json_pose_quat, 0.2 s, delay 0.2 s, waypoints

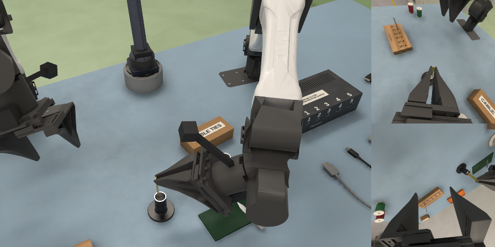R 294 -225 121, 38 21 -90, 18 94 30, 75. L 399 -66 96, -36 -74 -56, -90 44 0, 8. Camera 782 -158 594, -69 24 -69, 33 95 1
{"right": {"position": [0.294, -0.225, 0.121], "rotation": [0.182, 0.117, 0.968, 0.131], "gripper": 0.075}, "left": {"position": [0.399, -0.066, 0.096], "rotation": [0.396, 0.468, -0.750, 0.248], "gripper": 0.008}}

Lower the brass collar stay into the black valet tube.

{"left": {"position": [0.402, -0.064, 0.072], "rotation": [0.395, 0.469, -0.749, 0.249], "gripper": 0.003}}
